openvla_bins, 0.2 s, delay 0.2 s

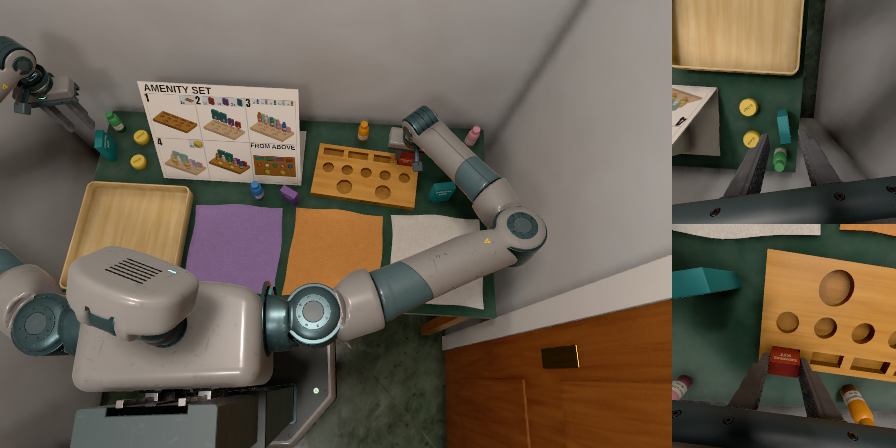R 211 -200 1246, 4 13 99, -99 -15 6, 43. L -698 -270 1141, 0 34 94, -99 14 -5, 44. Base. Camera 1161, 0 -34 -94

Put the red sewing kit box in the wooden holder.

128 127 126 128 128 128 109 128 128 128 128 128 128 88 128 128 128
